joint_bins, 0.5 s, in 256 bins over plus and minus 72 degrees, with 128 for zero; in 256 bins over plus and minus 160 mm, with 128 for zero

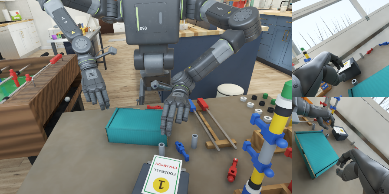R joints 119 33 -147 107 42 -18 86, 505 -145 120, 1 7 -100, 89 46 4, 7, tips 15 37 123, 24 59 125, 6 59 124, -10 40 65, -21 39 59. L joints 84 28 -123 92 -23 -60 130, 625 88 106, 69 -16 -71, -70 9 -70, 20, tips 15 -30 124, 24 -64 126, 6 -64 125, -10 -40 66, -21 -39 60. Torso joints 288. Base. Camera 1033 92 450, -87 -13 -48, -12 99 -5

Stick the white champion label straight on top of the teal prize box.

128 128 129 127 133 127 123 32 128 128 128 128 129 128 128 128 128 128 128 128 128 128 128 120 124 128 111 109 124 139 52 128 128 128 128 128 128 128 128 128 128 128 128 128 128 128 129 128 128 128
